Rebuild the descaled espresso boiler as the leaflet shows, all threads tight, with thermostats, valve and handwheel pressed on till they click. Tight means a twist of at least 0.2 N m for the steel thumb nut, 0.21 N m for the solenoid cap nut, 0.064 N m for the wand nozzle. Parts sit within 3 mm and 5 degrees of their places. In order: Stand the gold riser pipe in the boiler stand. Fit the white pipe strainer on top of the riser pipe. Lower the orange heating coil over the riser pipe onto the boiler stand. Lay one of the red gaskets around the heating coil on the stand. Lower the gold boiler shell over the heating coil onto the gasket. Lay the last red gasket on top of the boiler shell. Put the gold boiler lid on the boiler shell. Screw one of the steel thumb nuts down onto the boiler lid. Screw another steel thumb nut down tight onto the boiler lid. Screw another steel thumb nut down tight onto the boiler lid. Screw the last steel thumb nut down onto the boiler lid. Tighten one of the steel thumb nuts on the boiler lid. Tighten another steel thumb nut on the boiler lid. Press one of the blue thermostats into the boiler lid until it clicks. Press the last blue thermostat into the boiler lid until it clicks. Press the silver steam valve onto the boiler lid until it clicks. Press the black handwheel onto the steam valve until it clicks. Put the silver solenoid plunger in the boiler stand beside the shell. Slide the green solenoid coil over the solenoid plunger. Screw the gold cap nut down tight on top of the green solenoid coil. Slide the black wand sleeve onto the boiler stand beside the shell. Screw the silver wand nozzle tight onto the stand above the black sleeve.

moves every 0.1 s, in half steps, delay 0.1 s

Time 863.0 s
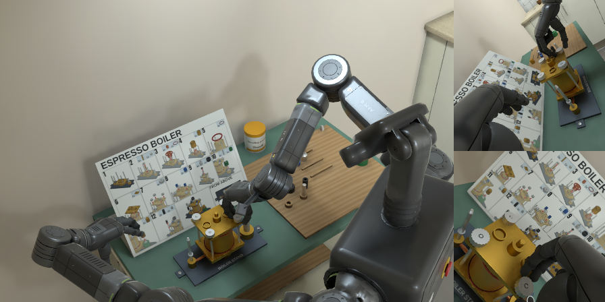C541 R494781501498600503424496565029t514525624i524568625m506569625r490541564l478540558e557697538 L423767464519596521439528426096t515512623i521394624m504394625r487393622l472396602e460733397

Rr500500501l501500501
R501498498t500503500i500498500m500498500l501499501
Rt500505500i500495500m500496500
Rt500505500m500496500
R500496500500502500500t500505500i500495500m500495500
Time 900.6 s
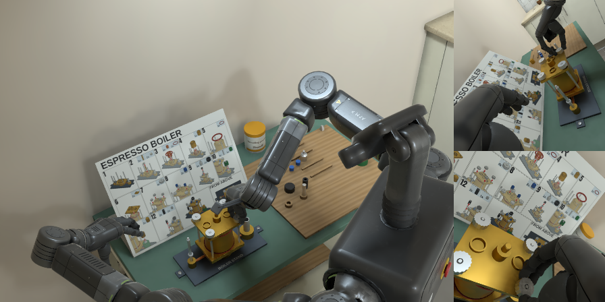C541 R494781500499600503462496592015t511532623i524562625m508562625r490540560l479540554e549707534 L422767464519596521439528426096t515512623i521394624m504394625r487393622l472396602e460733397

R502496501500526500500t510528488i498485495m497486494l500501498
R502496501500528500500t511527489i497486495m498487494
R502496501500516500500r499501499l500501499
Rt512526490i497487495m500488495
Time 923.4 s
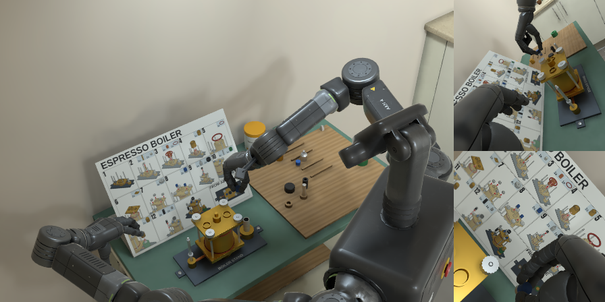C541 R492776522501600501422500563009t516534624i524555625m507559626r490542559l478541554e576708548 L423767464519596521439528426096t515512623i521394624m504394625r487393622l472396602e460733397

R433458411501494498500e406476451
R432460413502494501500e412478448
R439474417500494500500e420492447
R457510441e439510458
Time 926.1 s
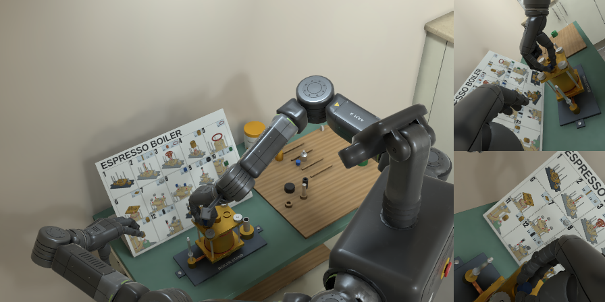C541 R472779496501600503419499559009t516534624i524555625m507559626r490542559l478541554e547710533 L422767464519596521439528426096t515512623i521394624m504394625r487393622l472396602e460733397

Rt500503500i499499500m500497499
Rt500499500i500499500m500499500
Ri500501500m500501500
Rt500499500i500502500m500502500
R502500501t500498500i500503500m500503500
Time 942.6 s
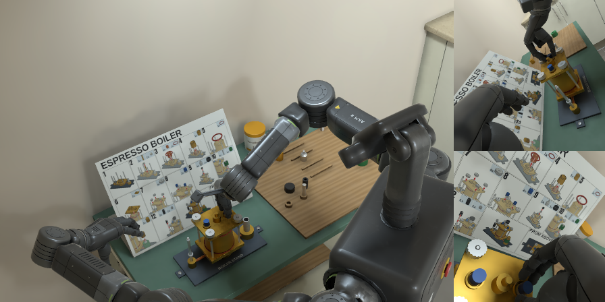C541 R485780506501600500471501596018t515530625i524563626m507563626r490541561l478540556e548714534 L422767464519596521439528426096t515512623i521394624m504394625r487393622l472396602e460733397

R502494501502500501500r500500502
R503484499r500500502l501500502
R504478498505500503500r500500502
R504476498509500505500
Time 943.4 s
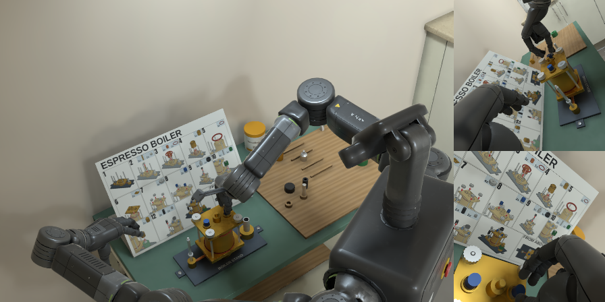C541 R486775506498600506471494596017t515531625i524563626m506562626r490540566l479539560e548712534 L422767464519596521439528426096t515512623i521394624m504394625r487393622l472396602e460733397

Rt500506500i500494500m500494500
hold
Rt500502499i500498499m500499499
Rt501510497i499494498m500496498r500500499l500500499
Rt500501500i500498500m500499500r500501500l500500501
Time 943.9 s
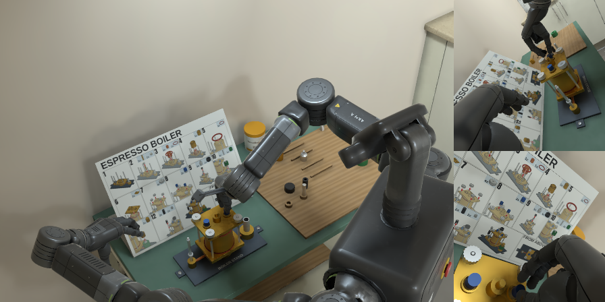C541 R486775506498600506471494596007t515536625i524558626m506558625r490540566l479539560e548712534 L422767464519596521439528426096t515512623i521394624m504394625r487393622l472396602e460733397

Rr500500501l500500501
Rm500500501r500500501l500500501
hold
R502502501l500500499
R502508501
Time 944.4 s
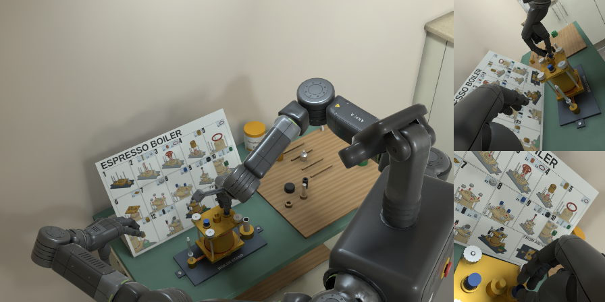C541 R486775506498600506471494596004t515537625i524556626m507556625r490540567l478539560e548712534 L422767464519596521439528426096t515512623i521394624m504394625r487393622l472396602e460733397

R503516499e494502494
R503522499
R504528498
R504536498499500497500
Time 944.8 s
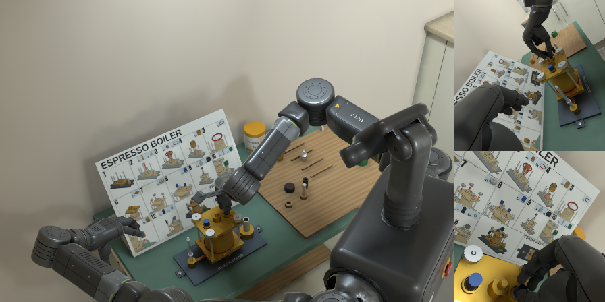C541 R485777506497600506472493596004t515537625i524556626m506555624r490540567l478539559e547712533 L423767464519596521439528426096t515512623i521394624m504394625r487393622l472396602e460733397

R503540499
Rt501501500m500502503
hold
Rm500502504
hold
R505534498t501497500i500504500m500506505
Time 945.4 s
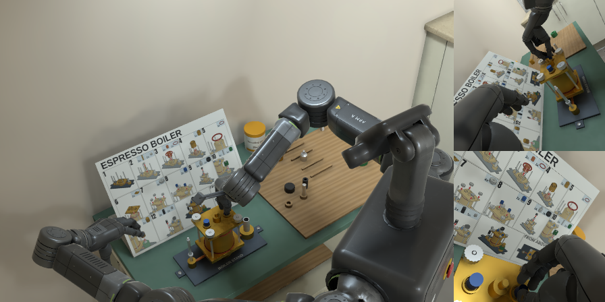C541 R485777506497600507472492596004t514537624i524556626m506555623r490540567l478539559e547713533 L423767463519596521439528426096t515512623i521394624m504394625r487393622l472396602e460732397

R505522498t502493500i500507500m501511505
R505508498t502492500m501513505
R505496499t502492500m501514505
R504486500t500497500m501514506
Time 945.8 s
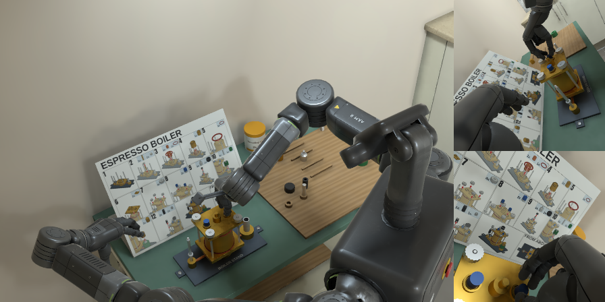C541 R485777506499600506471494596014t516531624i524562626m506557623r490540567l478539559e547712533 L423768464519596521439528426096t515512623i521394624m504394625r487393622l472396602e460733397

R503484502t499500500m500509503
Rt499502500m500497498
Rm499494497
Rm500494497
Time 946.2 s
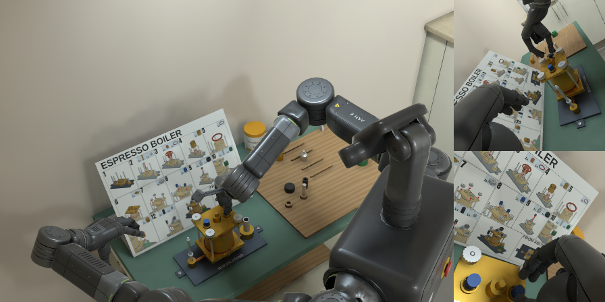C541 R486775506499600506472494596020t515530624i524563626m507567627r490540567l478539559e548711533 L422767464519596521439528426096t515512623i521394624m504394625r487393622l472396602e460733397

Rm500497499
R505490503t500494501i500506500m500505500
R509474508t500491500i500509500m500509500
R522472526500504500500
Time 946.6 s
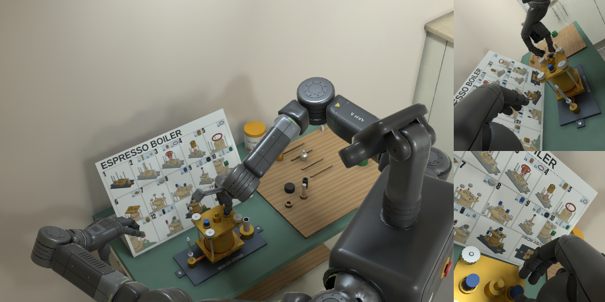C541 R486774506499600506472494596023t515528625i524566626m506566626r490540567l478539559e548711534 L422767464519596521439528426096t515512623i521394624m504394625r487393622l472396602e460733397

R542492556499508502500e549490535
R558514579497510501500m500501500e570500547
R568526591497512501500e581508548
R568530591498514499500
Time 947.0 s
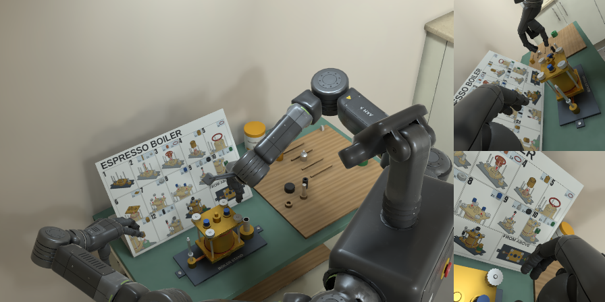C541 R495774518499600505477495597035t515522624i524571626m507572625r490540567l478539559e557709540 L422767464519596521439528426096t515512623i521394624m504394625r487393622l472396602e460733397

R568532591498514499500
R568532591498512499500
R568532591499512502500e586512526
R568532591499514502500
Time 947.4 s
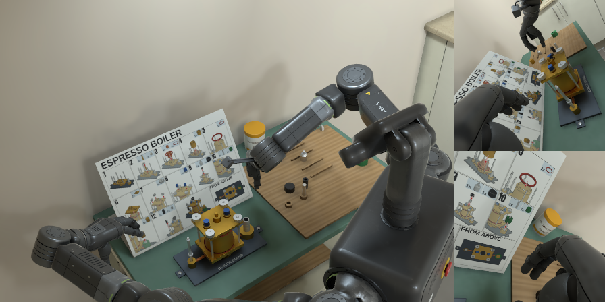C541 R508781537499600504486496599035t515522624i524572626m507572625r490540567l478539559e576713549 L423767464519596521439528426096t515512623i521394624m504394625r487393622l472396602e460733397

R565530592500514500500
R565532592498514499500
R566532590498514499500e575512506
R566530590498512499500e568506502
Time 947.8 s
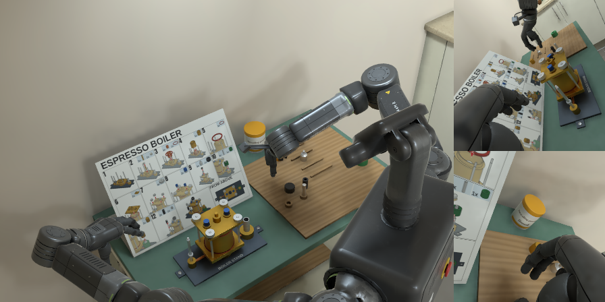C541 R522788556499600502496498600035t515522624i524572626m507572625r490540567l478539559e593716552 L423767464519596521439528426096t515512623i521394624m504394625r487393622l472396602e460733397

R566530590500512500500e563508499
R565530588500514500500e557510498
R566530590500514500500e546508496
R563530587498512499500
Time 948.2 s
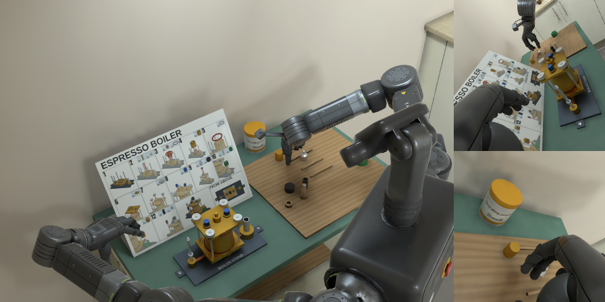C541 R535795575500600501505499600035t515522624i524572626m507572625r490540567l478539559e607717552 L423767464519596521439528426096t515512623i521394624m504394625r487393622l472396602e460733397

R561528583497512501500
R551522568499510502500
R537514549502508501500
R522506526
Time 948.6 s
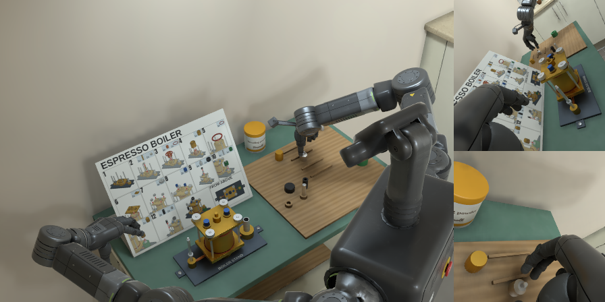C541 R547800592500600499513501599035t515522624i524572626m507572625r490540567l478539559e614719551 L423767464519596521439528426096t515512623i521394624m504394625r487393622l472396602e460733397

R508502509
hold
hold
R499496497
hold
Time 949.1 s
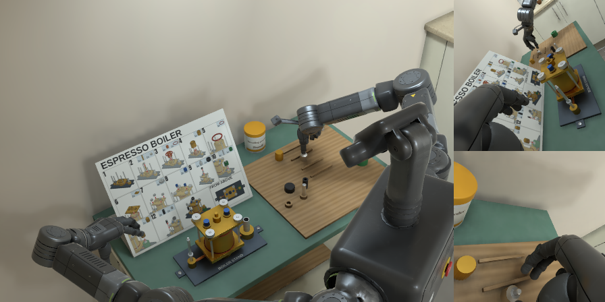C541 R548801594500600500514500599035t515522624i524572626m507572625r490540567l478539559e615720551 L423767464519596521439528426096t515512623i521394624m504394625r487393622l472396602e460733397

hold
R499496495
hold
R499496495
R499496497
hold
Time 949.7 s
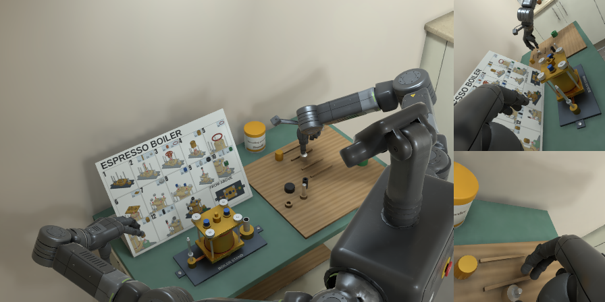C541 R548801594500600500514500599035t515522624i524572626m507572625r490540567l478539559e615720551 L423767464519596521439528426096t515512623i521394624m504394625r487393622l472396602e460733397

hold
R504510498500502500500
R505522499
R504532498498502499500
R502534497
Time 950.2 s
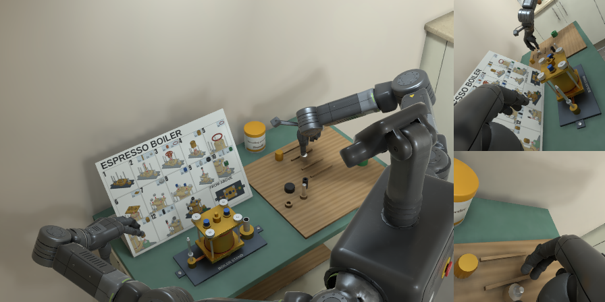C541 R548804594500600500515500599035t515522624i524572626m507572625r490540567l478539559e614720551 L423767464519596521439528426096t515512623i521394624m504394625r487393622l472396602e460733397

R502532497e480506503
R501526498
R500512500
R502504497
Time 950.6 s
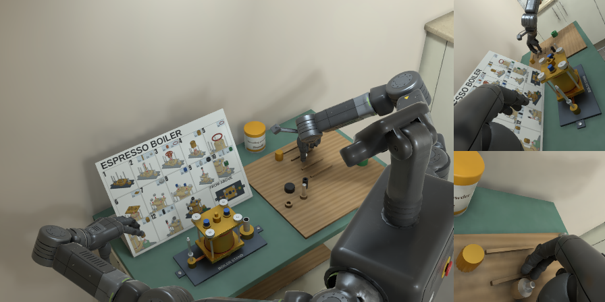C541 R549811594500600499515501599035t515522624i524572626m507572625r490540567l478539559e611722552 L423767464519596521439528426096t515512623i521394624m504394625r487393622l472396602e460732397

hold
hold
hold
Rt500504500i500494500m500495500
hold
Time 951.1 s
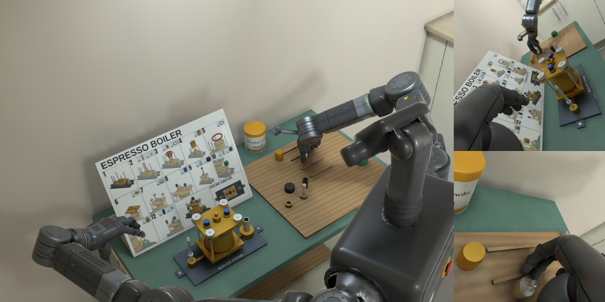C541 R549811594500600499515501599035t515522624i524571626m507572625r490540567l478539559e611722552 L423767464519596521439528426096t515512623i521394624m504394625r487393622l472396602e460732397

Ri500499500m500495500
Rt500503500m500495500
Rt500503500m500495500
Rt500503500m500495500
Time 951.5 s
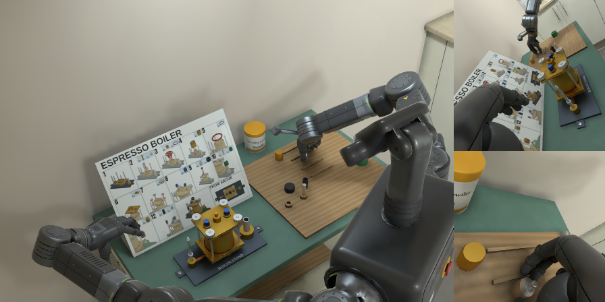C541 R549811594500600499515501599026t515527624i524570626m506565625r490540567l478539559e611722552 L423767464519596521439528426096t515512623i521394624m504394625r487393622l472396602e460732397

Rt500503501m500494500
Rt499499500i499497499m500499499
Rt500505499i499494499m500498499r500500499
Rt501511496i499492498m499496497r500500497l501500497
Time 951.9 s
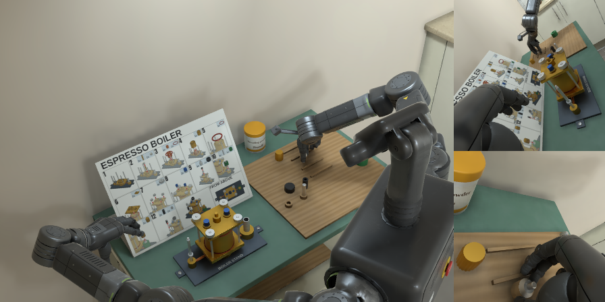C541 R549811594500600499515501599024t515527625i524570626m507562626r490540566l478539559e611722552 L423767464519596521439528426096t515512623i521394624m504394625r487393622l472396602e460732397

Rt501509497
Rt500508498m500494498r500500497
R500490496t499507498i499492498m500492497r500500497l501501497
R500478496t499508498i499491498r500500497
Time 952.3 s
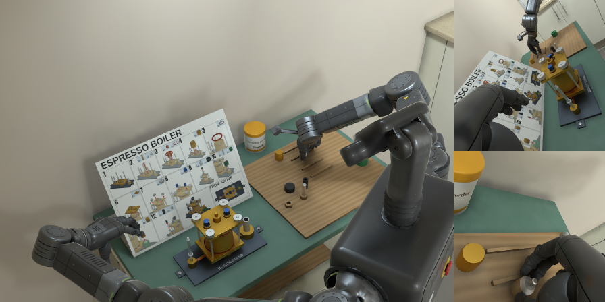C541 R549811594500600499515501599020t517531623i524569625m506563625r490540563l479539556e611722552 L423767464519596521439528426096t515512623i521394624m504394625r487393622l472396602e460732397

R500466496i499494499r500500497
R499464497t498506499i500499500m500494498r500500497l500500498
R501474498l500500498
R499486497t498509498i499498500m500493498r500501497l500500498
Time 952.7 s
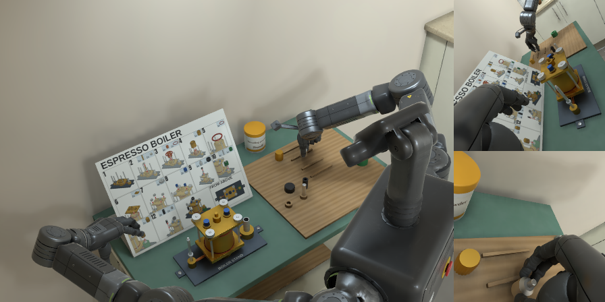C541 R549806594500600499515501599018t516530624i524564625m506562625r490540559l479540553e613721551 L423767464519596521439528426096t515512623i521394624m504394625r487393622l472396602e460732397

Rt499511497i499497499m500492497l500501498
hold
R501496498t499513496i500495499m499490496r499501499
Rl500501500
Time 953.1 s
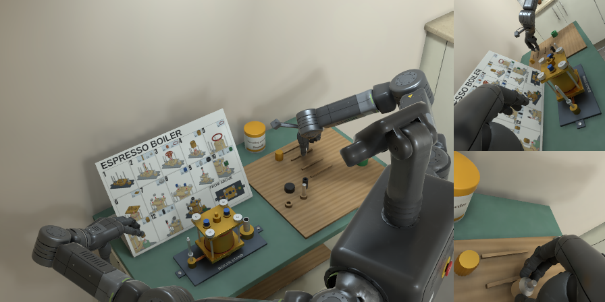C541 R549805594500600499515501599018t516531624i523564624m507562626r490541557l479541551e614720551 L423767464519596521439528426096t515512623i521394624m504394625r487393622l472396602e460732397

Rr500501499
hold
R501498498
Rr500502499
R501496498
R501496498
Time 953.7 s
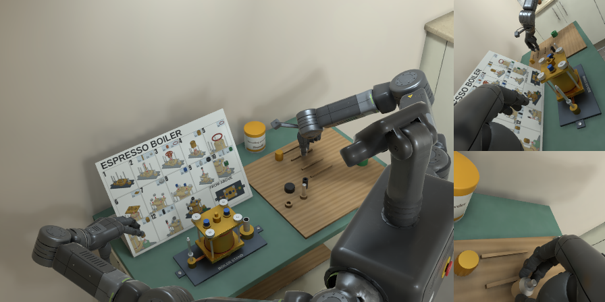C541 R549805594500600499515501599017t515531624i524563625m505561625r490543556l478542551e614720551 L423767464519596521439528426096t515512623i521394624m504394625r487393622l472396602e460732397

hold
R499496495
R489490482
R478482467502500501500
R458472444
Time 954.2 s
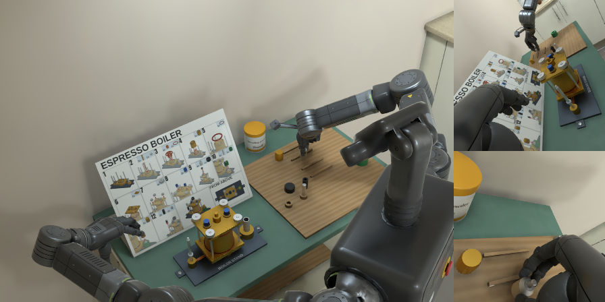C541 R547804592500600499515501599017t515531624i524563625m505561625r490543556l478542551e613720551 L423767464519596521439528426096t515512623i521394624m504394625r487393622l472396602e460732397

R446466425502498501500e465490505
R437460413e453490506
R435460408e444488505
R433458407500498500500e436490503
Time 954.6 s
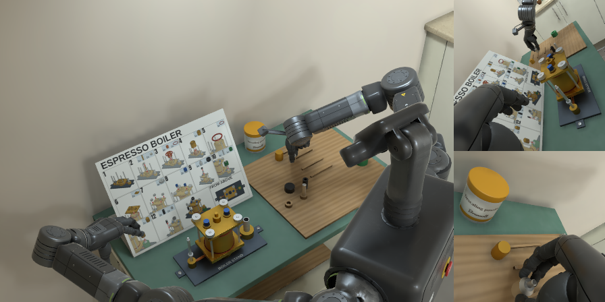C541 R536798577499600501514499599017t515531624i524563625m505561625r490543556l478542551e607719552 L423767464519596521439528426096t515512623i521394624m504394625r487393622l472396602e460733397

R435460408502498501500e433488501
R432458409e426492497
R434460410500498500500e417488492
R432458409500498500500
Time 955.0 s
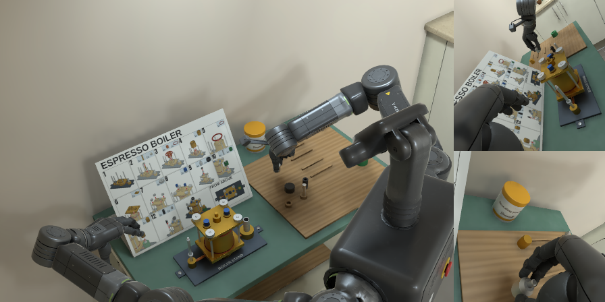C541 R522790558499600502514499599017t515531624i524563625m505561625r490543556l478542551e594717552 L423767464519596521439528426096t515512623i521394624m504394625r487393622l472396602e460733397

R435460408502498501500
R435460408
R433460407e407486470
R432458409502498501500t499512497i499496499e406484463
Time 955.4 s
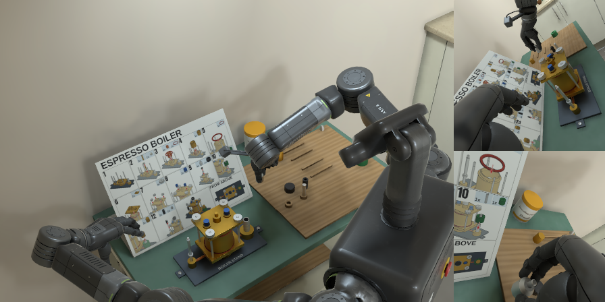C541 R508782540498600502512498599017t515531624i524563625m505561625r490543556l478542551e576715549 L423767464519596521439528426096t515512623i521394624m504394625r487393622l472396602e460733397

R434460410e407470454
R435458408e406446442
R436460411499498502500e410438432
R434458410501498503500e415442427
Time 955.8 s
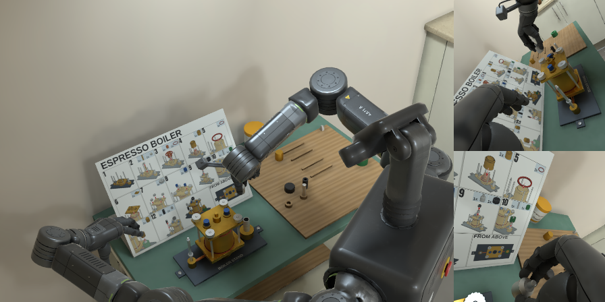C541 R494774521498600503511497599017t515530624i524563625m505561625r490543556l478542551e557708540 L422767464519596521439528426096t515512623i521394624m504394625r487393622l472396602e460733397

R437462413e425462425
R443468422e436482431
R454478435499498502500e451494445
R475498463
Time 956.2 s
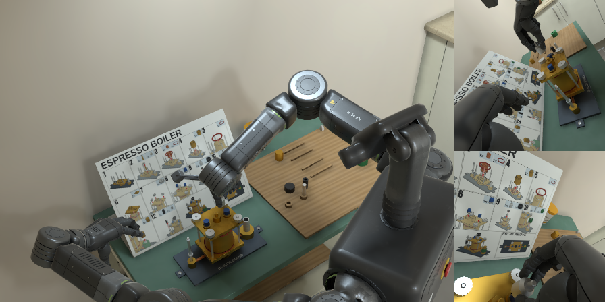C541 R481767504497600504511496599017t515530624i524563625m505561625r490543556l478542551e541699525 L422767464519596521439528426096t515512623i521394624m504394625r487393622l472396602e460733397

R494512487
R503518502
R505514503
R503508502
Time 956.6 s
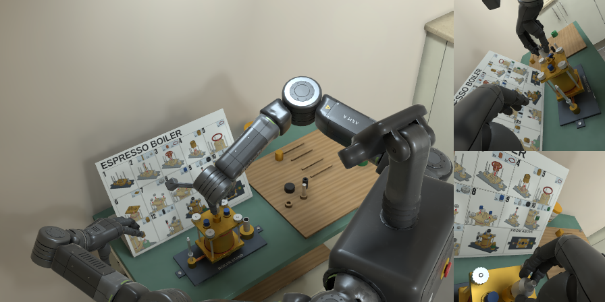C541 R479770501497600504510497599017t515530624i524563625m505561625r490543556l478542551e537701520 L422767464519596521439528426096t515512623i521394624m504394625r487393622l472396602e460733397

hold
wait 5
R503498502
R505498503
hold
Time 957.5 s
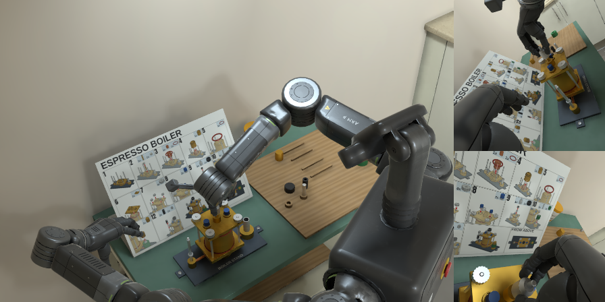C541 R479771501497600504510497599017t515530624i524563625m505561625r490543556l478542551e537702521 L422767464519596521439528426096t515512623i521394624m504394625r487393622l472396602e460733397

hold
hold
R502500501
R502502504
R503504502
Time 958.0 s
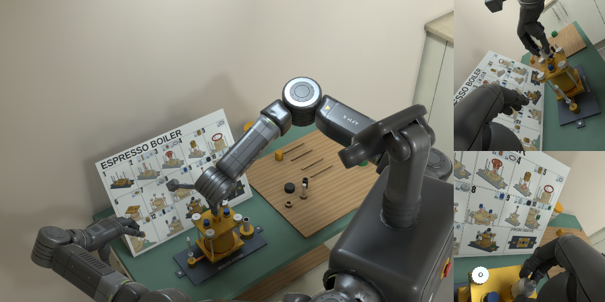C541 R479771501497600504510497599017t515530624i524563625m505561625r490543556l478542551e537702521 L422767464519596521439528426096t515512623i521394624m504394625r487393622l472396602e460733397

R503506502
R502506501
R502506501
Rt498512497m501491496
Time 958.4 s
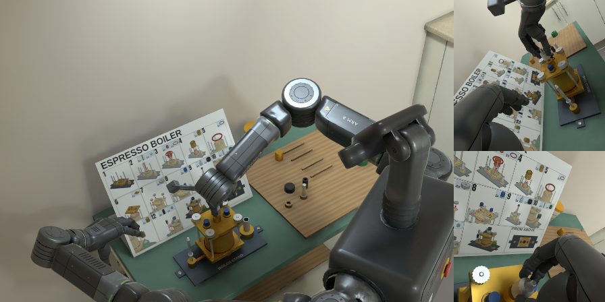C541 R479773501497600504510497599017t515530624i524563625m505561625r490543556l478542551e537703521 L422767464519596521439528426096t515512623i521394624m504394625r487393622l472396602e460733397

hold
R504500500
hold
hold
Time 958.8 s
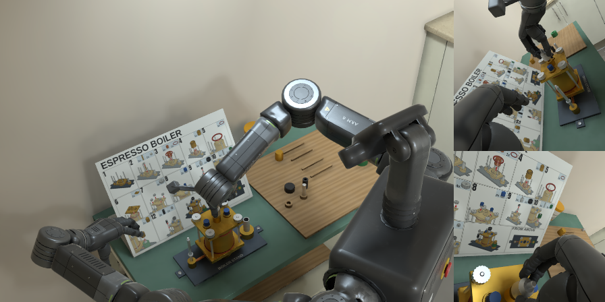C541 R479773501497600504510497599017t514530624i524562625m507561625r490543556l478542551e537703521 L422767464519596521439528426096t515512623i521394624m504394625r487393622l472396602e460733397

Rt501523491i498492497m499487494r499499501
Rt503536483i498485494m498481490
Rt504539481i498484494m498479489
R502500501i497483493m498478488
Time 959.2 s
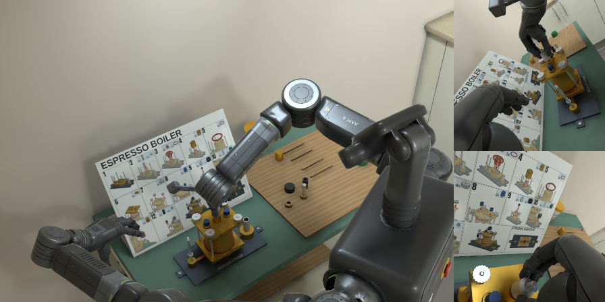C541 R479773501497600504510497599016t514531624i523562624m507561625r490543556l478542551e537703521 L422767464519596521439528426096t515512623i521394624m504394625r487393622l472396602e460733397

R502506501t505537482m499477488r500501499
R503512502i497482493m502479488
R504518500
R502520501
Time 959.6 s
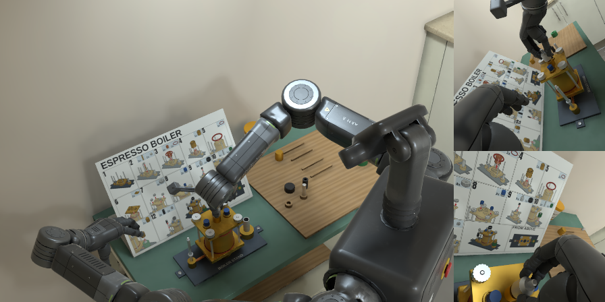C541 R479774501497600504510497599014t513532624i523562625m506559625r490543556l478542551e537704521 L423767464519596521439528426096t515512623i521394624m504394625r487393622l472396602e460733397

R502526501
R504530500
R504526500t507538481m500480490
hold
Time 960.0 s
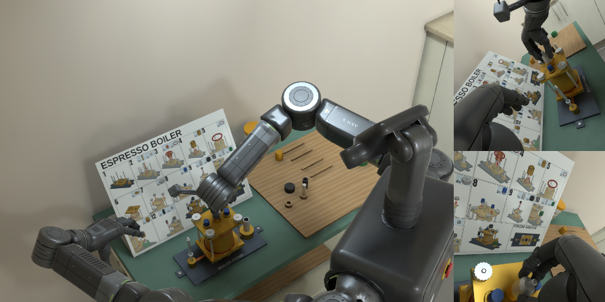C541 R479776501496600504510496599013t513532624i525562624m505559625r490543556l478542551e536705521 L423767463519596521439528426096t515512623i521394624m504394625r487393622l472396602e460733397

hold
hold
hold
R505514503
R505506503
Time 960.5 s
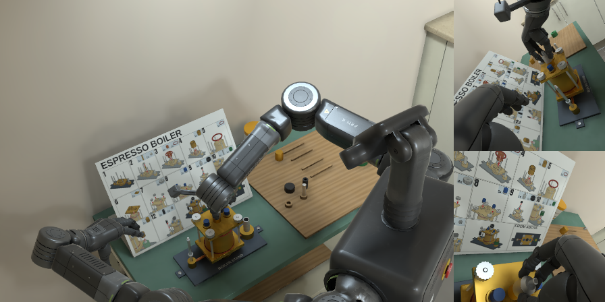C541 R479776501496600504510496599012t513533623i525562625m502558625r490543556l478542551e536705521 L423767463519596521439528426096t515512623i521394624m504394625r487393622l472396602e460733397

R502502504
R502498504
R502496504
hold
